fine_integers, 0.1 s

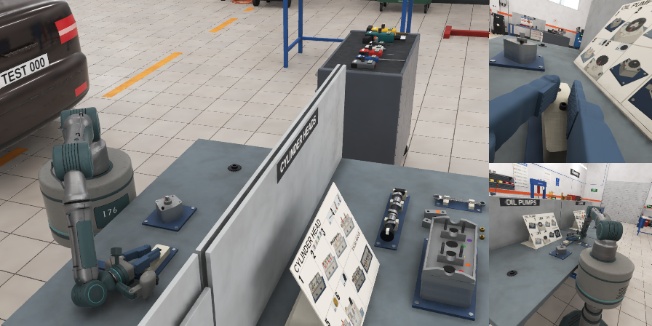R 547 -89 44, -14 99 -5, 99 13 -7, 16. Base. Camera 1766 -833 1076, -65 60 -46, 70 72 -4
54701,-8860,4434,-11814,-12651,-10352,1601,0,0,0

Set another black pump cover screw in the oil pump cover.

54606,-8892,4214,-11822,-12651,-10348,1550,8,1,0
